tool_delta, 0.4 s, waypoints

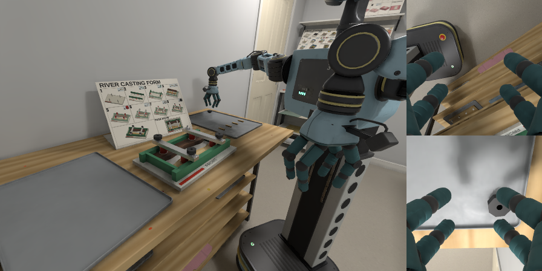R 71 301 1272, 0 100 -1, -72 1 69, 42, tips 19 -29 131, 19 29 131, -19 29 131, -19 -29 131. L 223 204 293, 0 100 0, -98 0 -17, 56, tips 19 36 131, 19 -36 131, -19 -36 131, -19 36 131. Base. Camera 376, 1 39 92, 100 -4 0

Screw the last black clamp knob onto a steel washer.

R458537508499499498501t500500500i500501500m500500500r500500500 L500500500500500500501i500500500m500500500r500500500 B500500500
